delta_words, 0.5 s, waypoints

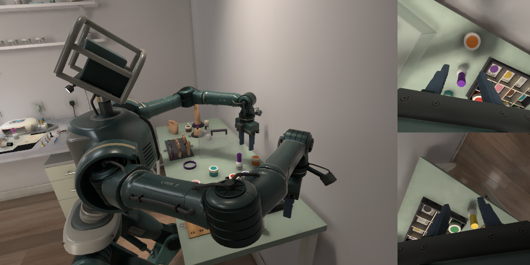R 229 479 503, 0 100 0, -48 0 -88, 54. L 182 482 900, 0 100 0, 46 1 -89, 57. Base. Camera 596, -3 41 91, 100 7 0

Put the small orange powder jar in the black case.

R right 6 up 3 near 21 tipaway 0 L right 47 down 39 away 16 cw 9 B500500500
